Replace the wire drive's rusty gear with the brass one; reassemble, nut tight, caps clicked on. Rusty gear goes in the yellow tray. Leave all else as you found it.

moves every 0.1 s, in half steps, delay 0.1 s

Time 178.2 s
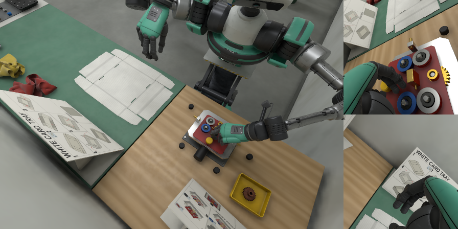C561 R493604365500600500447500415023t515528624i524566626m506566625r490540566l479539560e468601447 L560665316500600500596500471048t515485624i524422626m506422625r490460561l479460554e661618333

L557444478t501488499i499507499m500508499r500499500l500499501e534484517
L584468470t500499500i500502500m500501500r500500501l500500501e553496528
L598488463t500501500m500500501
L606502461502498500500i500500501
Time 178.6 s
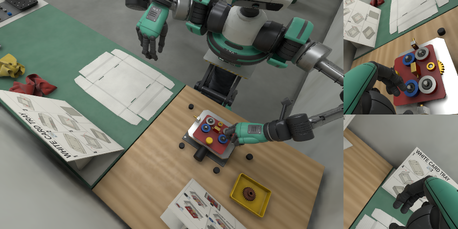C561 R493604365500600500447500415023t515528624i524566626m506566625r490540566l479539560e468601447 L572656311500600499596500471034t515477624i523427625m506428625r490460565l479461558e667615337

L598520463i500501500
L585546468
L562574477500500498500
L534592487
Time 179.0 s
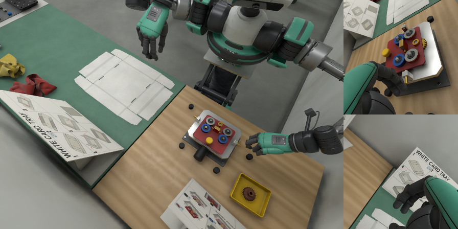C561 R493604365500600500447500415023t515528624i524566626m506566625r490540566l479539560e468601447 L591662304500600500596500472035t515478624i524428625m506428626r490460566l479461559e678619344

L512592498
L502574500
L500546500
L500520502
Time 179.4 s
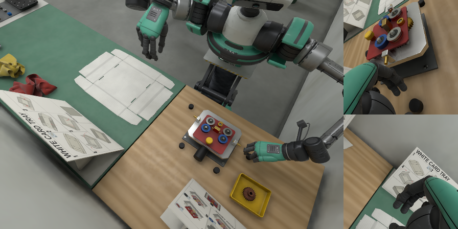C561 R493604365500600500447501415023t515528624i524566626m506566625r490540566l479539560e468601447 L594678303500600500596500472035t515478624i524428625m506428626r490460566l479461559e680622345

L500504502
hold
hold
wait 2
L498516500
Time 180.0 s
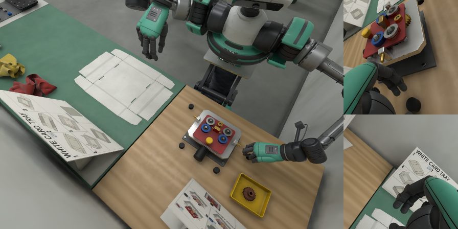C561 R493604365500600500447500415023t515528624i524566626m506566625r490540566l479539560e468601447 L594680303500600500596500472035t515478624i524428625m506428626r490460566l479461559e680623345

L498532500t500499501i500503500m500503500
L500538502t500496501i500505500m500506500e495500495
L500530500i500505500
L500516500t500495500i500505500m500506500
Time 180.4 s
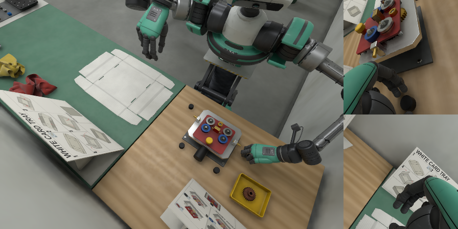C561 R493604365500600500447501415023t515528624i524566626m506566625r490540566l479539560e468601447 L593686303500600500596500472029t515476625i524432625m506432626r490460566l479461559e679623345

Lt500494500i500505500m500506500
Lt500494500i500505500m500506500
Lt500499500i500505500m500503500
Lt500495498i500502499m500503498
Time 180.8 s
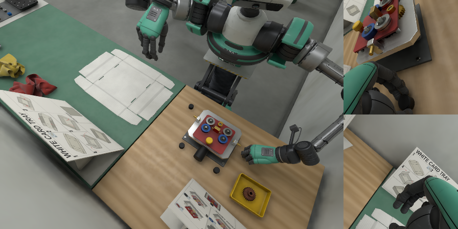C561 R493604365500600500447500415023t515528624i524566626m506566625r490540566l479539560e468601447 L593687303500600500596500472021t515472625i524436626m507437626r490460566l479461559e679623345

Lt500489497i499503499m500505498r500499498l500499499
Lt501483495i499505498m499506497r500500497l501500497
Li499506498m499507497l501500497
Li499508498m499508497r500500497l501500497
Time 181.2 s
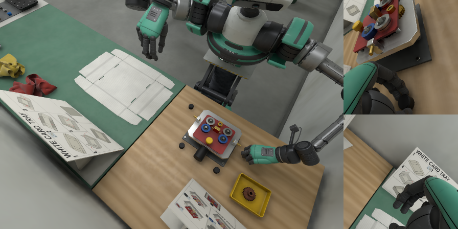C561 R493604365500600500447501415023t515528624i524566626m506566625r490540566l479539560e468601447 L593687303500600500596500472019t515471624i524437625m506438626r490460564l479461557e679623345

L500488500r500500497
L500468500m500508497l500500498
L498436500t501485496r500500497l500500498
L498408500
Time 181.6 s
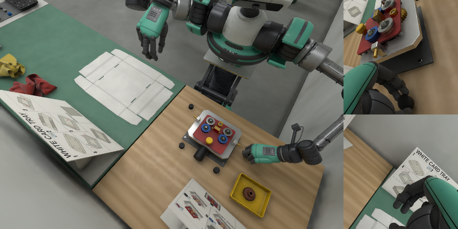C561 R493604365500600500447501415023t515528624i524566626m506566625r490540566l479539560e468601447 L593683303500600500596500472018t515471624i524437626m506438626r491460561l479461555e679623345

L493390504r500499497l500499498
L484390512500502500500
L470410521502512500500
L459442529502526500500r499499499l500499499
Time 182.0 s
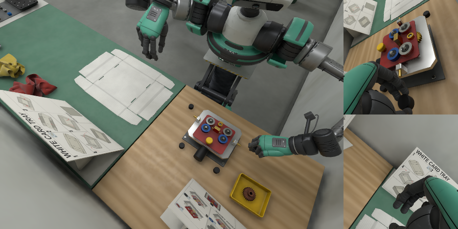C561 R493604365500600500447500415023t515528624i524566626m506566625r490540566l479539560e468601447 L591662304500600499596500471018t515471624i524437626m506438626r491459558l479460552e680620345

L450472535500538500500e459482470
L444490543500542500500
L439494548500542500500r500499499l500499499
L435500551502540500500
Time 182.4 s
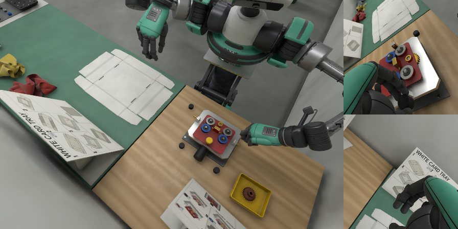C561 R493604365500600500447500415023t515528624i524566626m506566625r490540566l479539560e468601447 L581656312500600499585499448018t515471624i524437626m506438626r490458557l478459552e672616340

L435500549500540500500
L436502546500540500500
L451510539500532500500e444496477
L470524525500518502500e469500488
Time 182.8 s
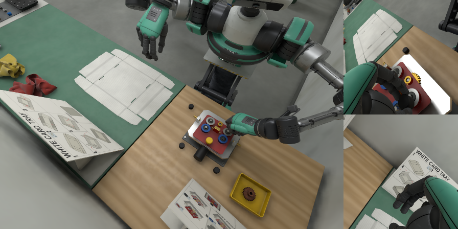C561 R493604365500600500447500415023t515528624i524566626m506566625r490540566l479539560e468601447 L568657322501600499567499426018t515471624i524437626m506438626r490458556l478458551e660616333

L488526511500508502500
L498516502
L500504500500500500500
hold
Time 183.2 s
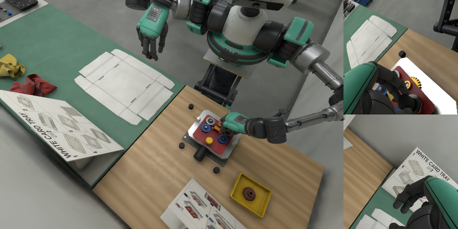C561 R493604365500600500447500415023t515528624i524566626m506566625r490540566l479539560e468601447 L566661324500600500563500422018t515471624i524437626m506438626r490458556l478458551e656616332

hold
hold
L502506502t502482495i498509497m500509497r500499500
L502516502t503472490i498514495m500514494l500500501
